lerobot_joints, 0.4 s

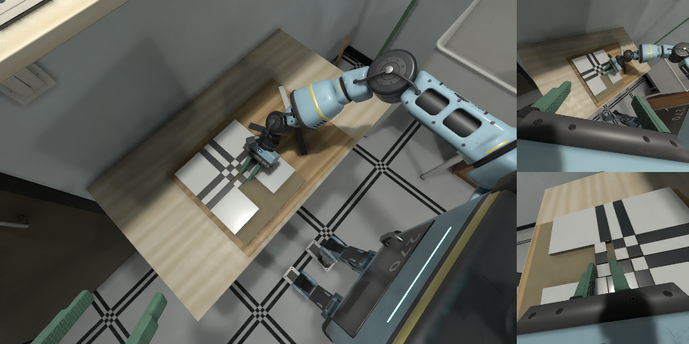R joints 94 19 -129 72 -4 30 -102, 505 -17 38, 0 76 -65, 100 0 0, 27. L joints 13 109 16 113 -37 59 -18, 389 314 456, 38 -64 -67, -70 -67 25, 110. Torso joints 510. Base. Camera 294 136 806, 23 -23 -95, -73 -68 -1
{"right_j1.pos": 94.5, "right_j2.pos": 19.4, "right_j3.pos": -129.2, "right_j4.pos": 71.6, "right_j5.pos": -4.0, "right_j6.pos": 30.1, "right_j7.pos": -102.5, "right_grip.pos": 24, "left_j1.pos": 13.2, "left_j2.pos": 109.4, "left_j3.pos": 15.7, "left_j4.pos": 113.4, "left_j5.pos": -36.8, "left_j6.pos": 59.1, "left_j7.pos": -17.9, "left_grip.pos": 100, "t1.pos": 510.5, "forward.pos": 0.0, "left.pos": 0.0, "turn_left.pos": 0.0}

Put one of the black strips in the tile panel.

{"right_j1.pos": 95.9, "right_j2.pos": 19.8, "right_j3.pos": -129.4, "right_j4.pos": 73.2, "right_j5.pos": -4.2, "right_j6.pos": 29.7, "right_j7.pos": -101.6, "right_grip.pos": 24, "left_j1.pos": 13.2, "left_j2.pos": 109.4, "left_j3.pos": 15.7, "left_j4.pos": 113.5, "left_j5.pos": -36.8, "left_j6.pos": 59.1, "left_j7.pos": -17.9, "left_grip.pos": 100, "t1.pos": 510.5, "forward.pos": -0.1, "left.pos": -0.1, "turn_left.pos": 0.0}
